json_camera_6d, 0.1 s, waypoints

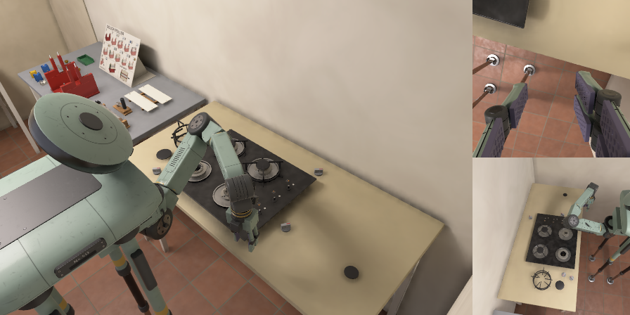R 28 267 1198, 8 74 67, 86 29 -42, 49. Base. Camera 1972, -8 -74 -66
{"arm": {"position": [0.028, 0.267, 1.198], "rotation": [0.509, -0.608, 0.609, 0.857, 0.293, -0.424], "gripper": 0.049}, "base": [0.000, 0.000, 0.000]}

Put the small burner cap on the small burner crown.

{"arm": {"position": [0.031, 0.267, 1.197], "rotation": [0.520, -0.606, 0.602, 0.850, 0.301, -0.432], "gripper": 0.061}, "base": [-0.001, 0.000, -0.001]}
